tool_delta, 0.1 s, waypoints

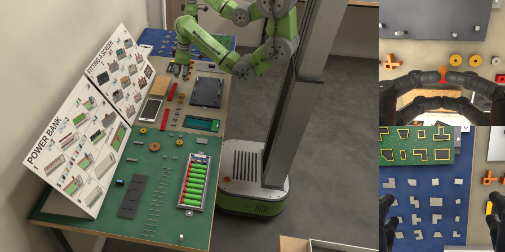R 18 762 1557, 0 100 0, -17 0 -99, 126, tips 18 -74 147, 18 74 147, -18 74 147, -18 -74 147. L -26 801 1164, -7 100 2, -17 1 -99, 4, tips 19 11 131, 18 -9 131, -18 -6 130, -18 6 130. Base. Camera 899, 1 69 72, 100 -1 0

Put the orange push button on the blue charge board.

R500500500500500500500 L500501500499499500496t500492495i500512492m500509495r500491495 B481554501
